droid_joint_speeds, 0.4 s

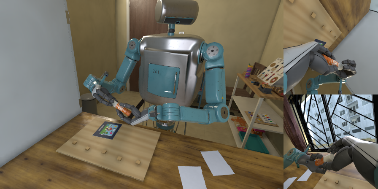R joints 21 17 -5 106 84 -62 7, 483 -80 1005, -13 90 -41, 91 28 32, 35, tips 15 22 124, 24 72 125, 6 72 125. L joints 30 19 -33 100 84 -54 121, 480 -38 985, 12 -92 37, -13 35 93, 16, tips 15 -30 124, 24 -60 125, 7 -61 125. Torso joints 309. Base. Camera 925 339 1299, -79 -48 -39, -53 85 3

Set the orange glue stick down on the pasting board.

[-0.01, -0.06, -0.09, -0.01, -0.09, 0.04, 0.00, 0.65, 0.000, 0.005, 0.000, 0.000, -0.003, 0.000, 0.000, -0.004, 0.000, 0.00, 0.00, 0.00, 0.00, 0.00, 0.00, 0.00, 0.99, 0.000, 0.000, 0.000, 0.000, 0.000, 0.000, 0.000, 0.000, 0.000, 0.000, 0.000, 0.000, 0.000]
